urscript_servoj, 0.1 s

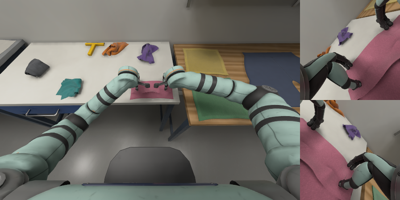R joints 66 44 -63 109 61 -99 107, 532 -90 834, 3 0 -100, 100 1 3, 43, tips 13 9 105, 18 65 106, 3 65 106. L joints 46 22 -36 107 50 -116 89, 530 74 834, 3 0 -100, -100 -1 -3, 45, tips 13 -9 105, 18 -66 105, 4 -66 105. Torso joints 201. Base. Head 0 50. Camera 157 0 1305, 50 0 -87, 0 -100 0
servoj([1.1501, 0.7601, -1.0997, 1.9078, 1.0621, -1.7208, 1.8695]) # right
rq_move(119) # right
set_thumb([0.013, 0.009, 0.105]) # right
set_index([0.018, 0.065, 0.106]) # right
set_middle([0.003, 0.065, 0.106]) # right
servoj([0.8086, 0.3896, -0.6217, 1.8684, 0.8651, -2.0234, 1.5601]) # left
rq_move(114) # left
set_thumb([0.013, -0.009, 0.105]) # left
set_index([0.018, -0.066, 0.105]) # left
set_middle([0.004, -0.066, 0.105]) # left
set_torso([0.201])
set_base([0.000, 0.000, 0.0000])
set_head([-0.0006, 0.8727])

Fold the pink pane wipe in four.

servoj([1.1419, 0.7601, -1.1040, 1.9142, 1.0496, -1.7203, 1.8762]) # right
rq_move(79) # right
set_thumb([0.013, -0.001, 0.104]) # right
set_index([0.018, 0.068, 0.106]) # right
set_middle([0.003, 0.068, 0.106]) # right
servoj([0.8086, 0.4037, -0.6416, 1.8775, 0.8622, -2.0143, 1.5764]) # left
rq_move(79) # left
set_thumb([0.013, 0.000, 0.104]) # left
set_index([0.018, -0.068, 0.105]) # left
set_middle([0.004, -0.069, 0.105]) # left
set_base([0.000, 0.000, -0.0001])
